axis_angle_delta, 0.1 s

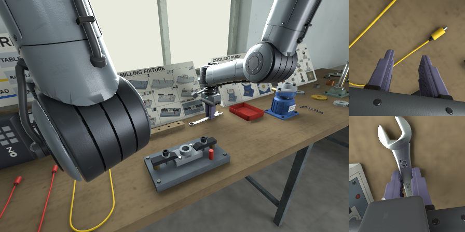R 412 -269 17, 0 0 -100, -100 -10 0, 18. L 319 282 112, 0 0 -100, 63 -78 0, 40. Base. Camera -206 190 414, 82 -34 -46, -42 -91 -7

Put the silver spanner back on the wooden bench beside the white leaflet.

right position: 0.0 0.0 -0.4; rotation: 0.32 -0.63 0.71 0.7; gripper: 0.0
left position: 0.0 0.0 0.0
base: 0.0 0.0 0.0
